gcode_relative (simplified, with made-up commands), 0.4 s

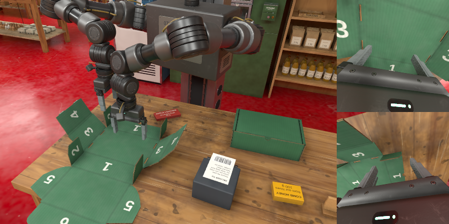R 418 -160 107, 0 0 -100, -97 -26 0, 90. L 477 -6 52, -1 0 -100, 24 -97 0, 110. Base. Camera 1038 535 665, -69 -45 -56, -55 83 1

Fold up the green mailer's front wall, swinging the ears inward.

T1 G91 G1 X-1.7 Y1.1 Z-6.4 A0.3 B-0.1 C-0.3 S90.0
T2 G91 G1 X0.7 Y-1.0 Z-6.4 A0.3 B-0.1 C0.0 S110.0
